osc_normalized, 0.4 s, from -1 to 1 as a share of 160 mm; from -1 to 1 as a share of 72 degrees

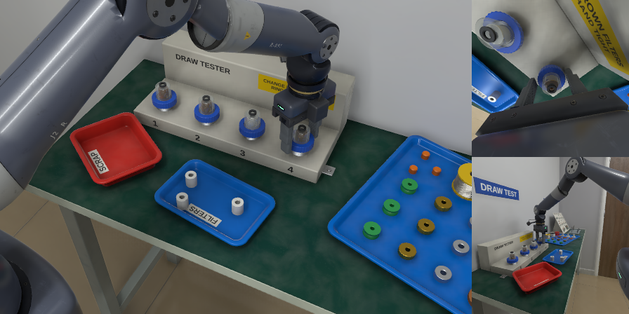R 640 -192 63, 1 0 -100, 94 -34 1, 59. Base. Camera -19 -460 722, 60 37 -71, 53 -85 0

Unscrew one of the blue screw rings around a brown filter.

[0.004, 0.001, -0.003, 0.004, -0.001, -0.715, -0.08, 0.000, 0.000, 0.000]
